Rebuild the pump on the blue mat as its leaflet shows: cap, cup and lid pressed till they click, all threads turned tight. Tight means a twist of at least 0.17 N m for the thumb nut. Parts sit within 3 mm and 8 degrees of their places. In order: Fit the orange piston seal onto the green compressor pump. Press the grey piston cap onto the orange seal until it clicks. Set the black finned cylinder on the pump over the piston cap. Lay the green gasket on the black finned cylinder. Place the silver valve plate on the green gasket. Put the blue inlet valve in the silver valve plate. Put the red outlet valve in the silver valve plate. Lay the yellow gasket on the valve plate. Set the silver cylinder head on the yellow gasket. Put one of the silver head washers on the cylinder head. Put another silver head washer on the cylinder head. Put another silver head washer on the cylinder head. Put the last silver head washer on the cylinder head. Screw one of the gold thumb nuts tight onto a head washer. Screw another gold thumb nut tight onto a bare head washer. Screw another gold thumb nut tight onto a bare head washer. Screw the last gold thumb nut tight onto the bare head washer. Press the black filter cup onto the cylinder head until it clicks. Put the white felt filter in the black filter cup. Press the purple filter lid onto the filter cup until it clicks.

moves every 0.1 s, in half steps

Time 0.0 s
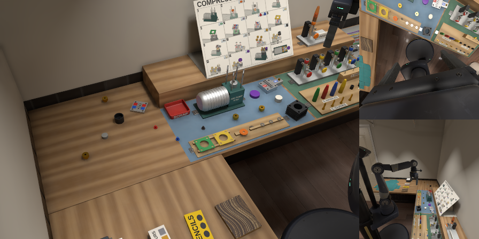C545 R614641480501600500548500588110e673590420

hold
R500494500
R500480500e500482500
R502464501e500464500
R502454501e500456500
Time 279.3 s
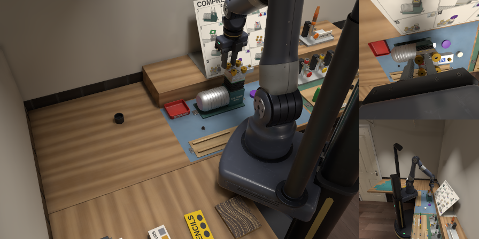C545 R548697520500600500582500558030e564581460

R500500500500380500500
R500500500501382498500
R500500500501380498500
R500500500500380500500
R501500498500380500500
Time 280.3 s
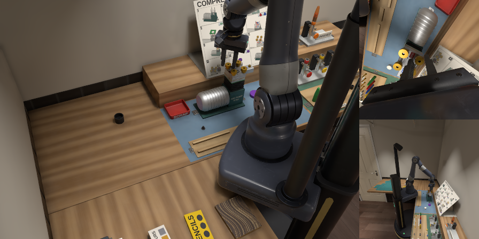C545 R548697520500600500404500527030e564581460

R500500500500430500500
R500500500500474500500
hold
hold
hold
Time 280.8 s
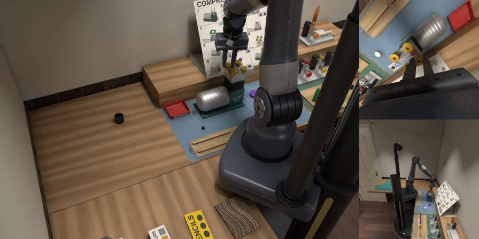C545 R548697520500600500400500496020e564581460

R500498500500550500500
R500498500500600500500
R500498500500620500500
R501498498500620500500
R501498498499620502500
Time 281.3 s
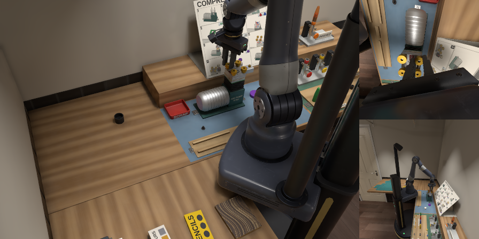C545 R548697520500600500436500577020e564581460

R501498498499620502500
R501498498499622502500
R501498498499622502500
R501498498499622502500
R501498498497618500500
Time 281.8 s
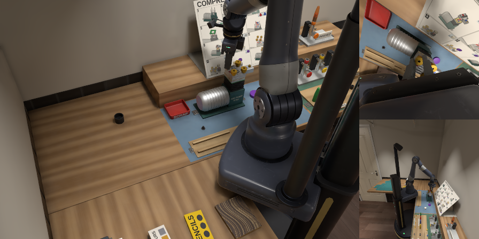C545 R548697520500600501542500591020e564581460

R503498497497620500500
R503498497499620502500
R503498497499620502500
R501498496499622502500
R501498496497622500500
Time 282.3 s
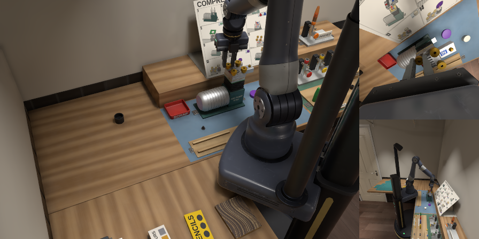C545 R548697521500600501599500513020e564581460

R501498496499620502500
R501498496499620502500
R500498497499622502500
R500498497497620503500
R500498497499620502500
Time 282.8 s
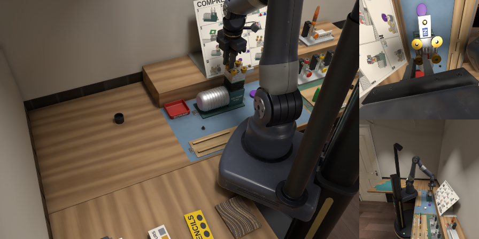C545 R548697520500600500545500411020e564581460

R500498497499620502500
R500498497499622502500
R500498497499622502500
R500498497500622500500
R500498497500624500500
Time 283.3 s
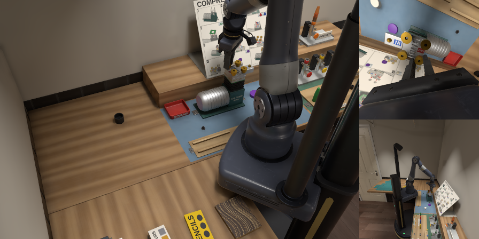C545 R548697520500600500439500421022e564581460

R500498497500614500508
R500498497499572502500
hold
hold
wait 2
R500480500
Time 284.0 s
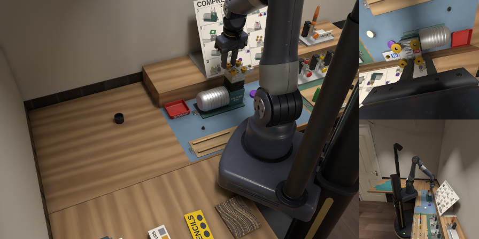C545 R548697520500600500411500454030e564581460

R496462499500498500520
R471458492501488498500
R443468482500476500500
R417490476500466500500
R402510472500460500500
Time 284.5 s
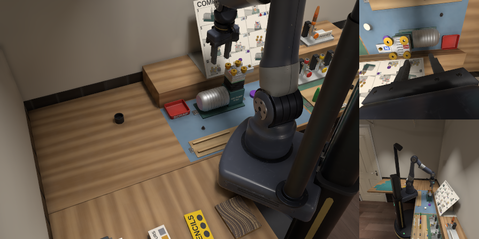C545 R537689517500600501420500440050e563579454

R395522471500458500500
R395524471499458502500
R396524472499458502500
R398526471499456502500
R398530471500458500500
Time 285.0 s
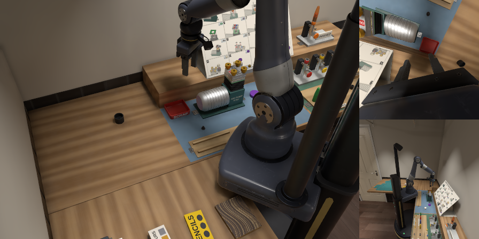C545 R509695509501600500449500414050e551582460

R396532472500458500500
R399534472499458502500
R399536472499458502500
R399540472500458503500
R403540473500460503500
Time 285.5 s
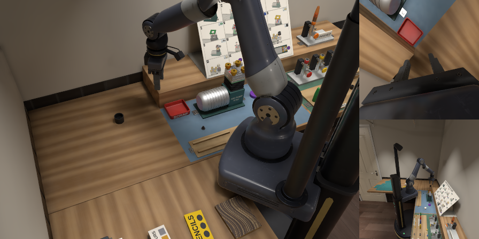C545 R484704503501600500482500402050e532590464

R403542473499460502500
R403542473499460502500
R403544473500460503500
R408544474502462501500
R415550477500466500500
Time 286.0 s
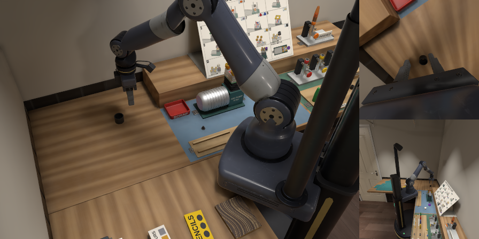C545 R454717495501600500524500403050e513604465

R433554481499472502500
R459552490500482503500
R485540496
R498522499
hold
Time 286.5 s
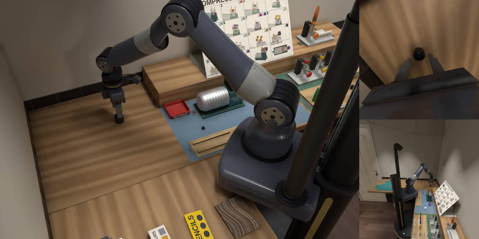C545 R444729492500600501537500407050e503614466

hold
hold
hold
hold
R504498501
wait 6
R503510500500498500500
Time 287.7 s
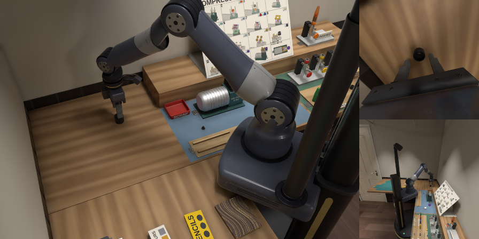C545 R444729492500600500537500407050e503614466

R504524501
R504530501
R503528500
R501526498
R503522500
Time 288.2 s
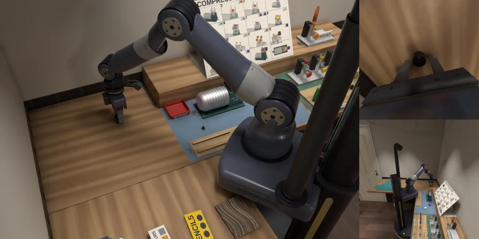C545 R445737492500600500538500407050e501619467

hold
R503502500
hold
R501500498500500500460
R502498501500500500460
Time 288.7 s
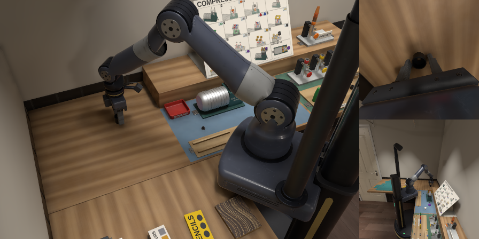C545 R445738492500600500538500407041e500620467

R502498501500500500460
R503498500499500502464
hold
R503498500500500500500
hold
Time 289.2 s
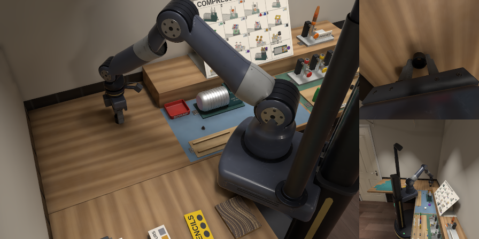C545 R445738492500600500538500407035e500619467

hold
R503478500
R507456501
R528440507500504500500
R551434513500508500500
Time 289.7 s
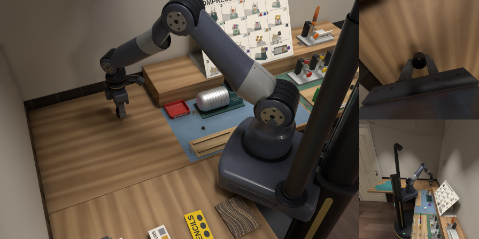C545 R447731493500600500537500407035e504614467

R576438521500512500500
R593448525498514499500
R601454525498516499500
R603454525500516500500
R603454525501516498500
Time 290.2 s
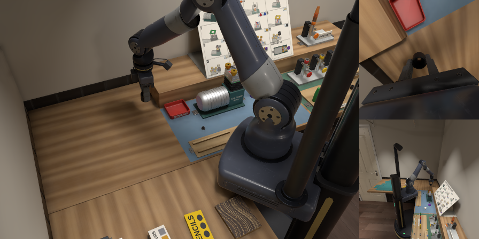C545 R474715499499600500523500403035e522597467

R602454527501516498500
R602454527500516500500
R603456525498516499500
R601456525500516497500
R601456525501516498500
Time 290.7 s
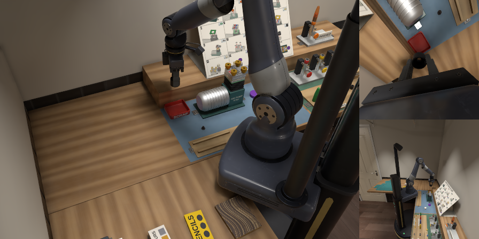C545 R501703506500600500507500400035e542586463

R601456525501516498500
R602456527500516500500
R602458527498516499500
R604458528500516497500
R604460528501516498500
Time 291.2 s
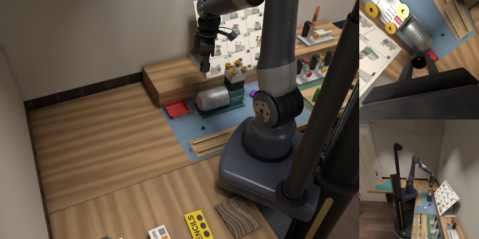C545 R529691513500600500492500400035e559580456

R604462528501516498500
R604466528500516497500
R607470530500516497500
R607480530501516498500
R605492529501516498500
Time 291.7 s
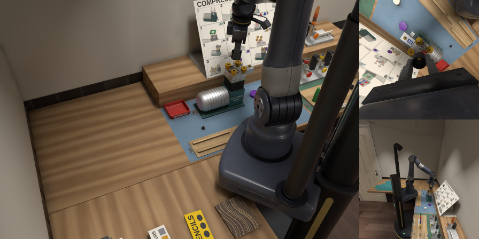C545 R554684519500600500479500402035e568578450

R591516525498514499500
R569536520498512499500
R541546513
R513542506501502498500
R502526501
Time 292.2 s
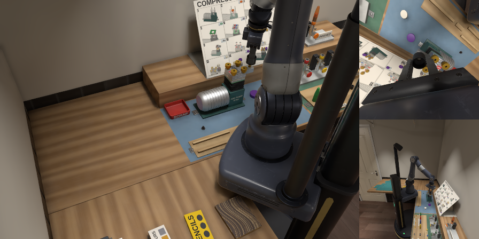C545 R570694523500600499470500405035e570580458

hold
hold
hold
hold
hold
R497500500
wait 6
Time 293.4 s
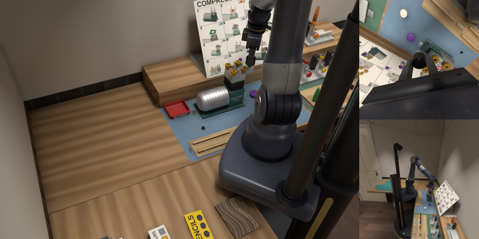C545 R569694523500600500470500405035e570580459

R498506499
R498510499
R500512500
R500510500
R500510500
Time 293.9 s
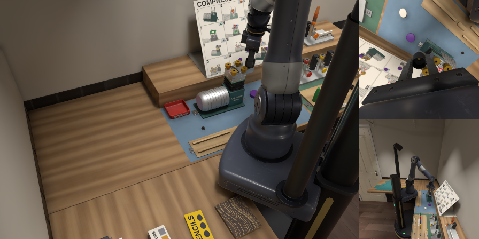C545 R569696523500600500470500405035e570580460

R500510500
R500512500
R500512500
R500514500
R500520500
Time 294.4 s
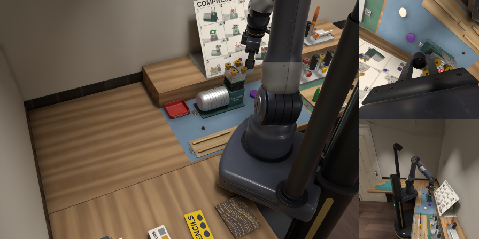C545 R569698523500600500470500405035e570581462

R500526500
R498528499
hold
hold
R498518499
R498512499
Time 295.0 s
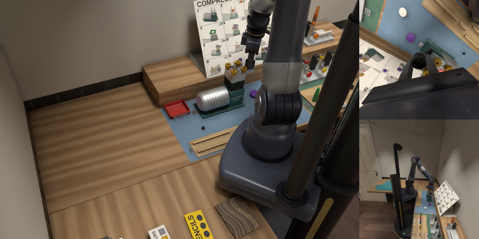C545 R569698523500600500470500405035e570581462

R498504499
R498498499
R498496499
hold
hold
R498496499500500500510
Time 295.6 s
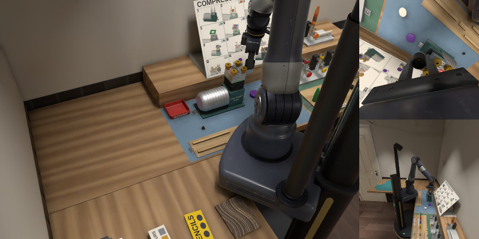C545 R569698523500600500470500405035e570581462

hold
hold
hold
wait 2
R501482498
R504462498
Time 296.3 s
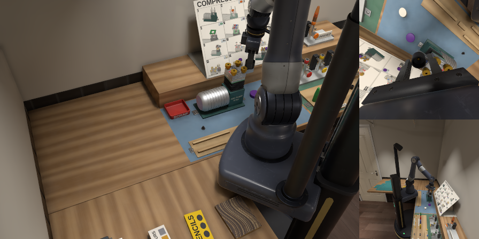C545 R569698523500600500470500405045e570580460

R514446499500504500500
R531442497500510500500
R560466492500518500500
R584502489500526500500
R584542489500526500500
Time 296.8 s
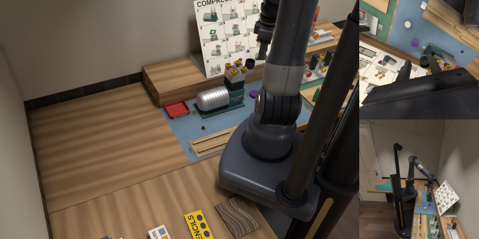C545 R579687522500600500461500408045e573579453

R574572491498522499500
R560588492498518499500
R552594493501516498500
R546596494501514498500
R543596494500512497500
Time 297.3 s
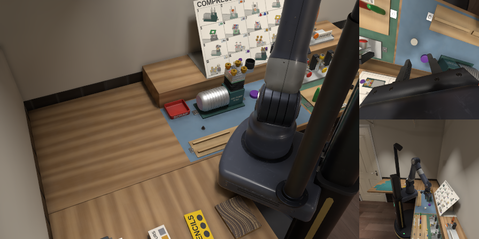C545 R598710519499600500443500418045e582584470

R534590497501510498500
R524582496500508500500
R514566496
R506544499
R501522498501500498500
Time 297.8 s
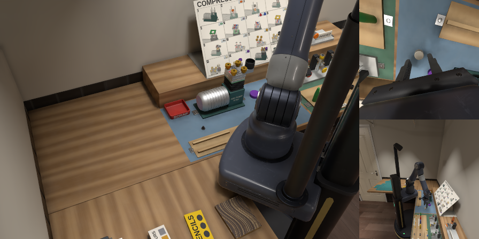C545 R604730518500600499439499421045e590594485

hold
hold
hold
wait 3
R497514500
R497526500
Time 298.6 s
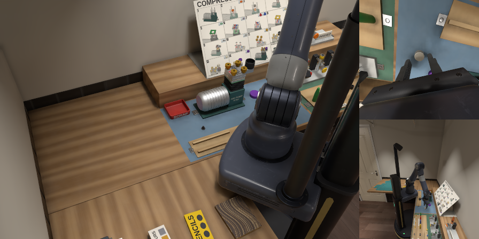C545 R604731518500600500439500421045e591595487

R498530499500502500500
R500524500
R500514500
hold
hold
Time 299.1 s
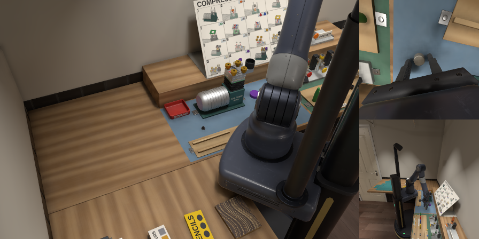C545 R604737518500600500438500422045e592599491

R498498499500500500497
hold
R498500499500500500497
hold
R500500500500500500497
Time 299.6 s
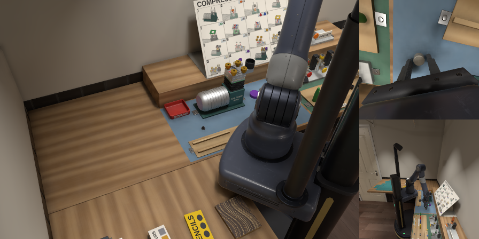C545 R603737518500600500438500422039e592599491

hold
R500498500500500500497
hold
R498500499500500500497
R498500499
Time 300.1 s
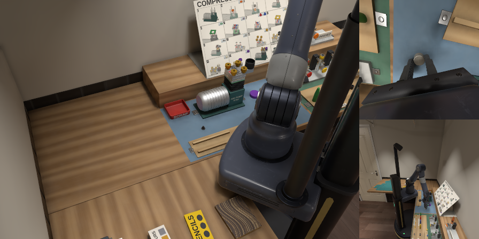C545 R603737518500600500438500422030e592599491

R498500499500500500497
hold
R500498500500500500497
hold
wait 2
R498480499
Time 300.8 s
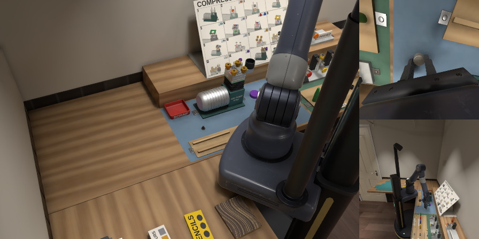C545 R603737518500600500438500422028e592599491

R498458499500498500500
R491434498500496500500
R484418500500494500500
R473406501500488500500
R465400502500484500500
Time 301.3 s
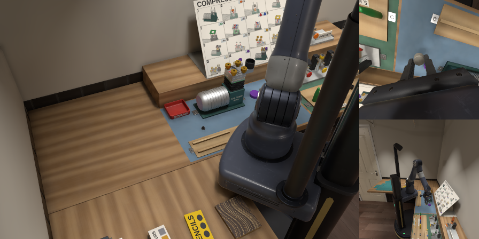C545 R599716519500600500444500417028e585588476

R461396504500482500500
R459398506500482500500
R454398506500480500500
R449404505499478502500
R437416508499472502500
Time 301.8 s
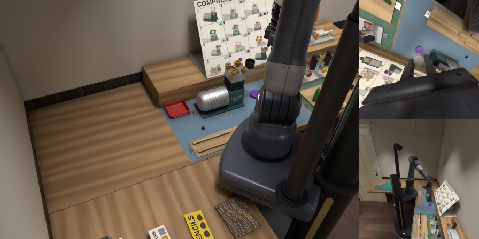C545 R587688520500600500460500408028e575579455

R424432511500466500500
R417472513500464500500
R421514511499466502500
R450536508499478502500
R479538504
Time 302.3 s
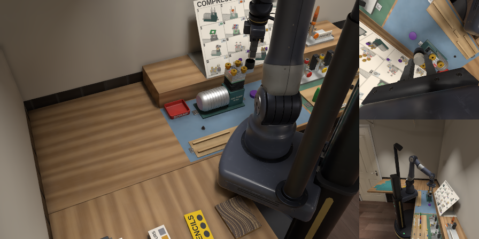C545 R569687523501600500486500401028e570579453

R494526501502498501500
hold
hold
hold
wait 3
R502502501
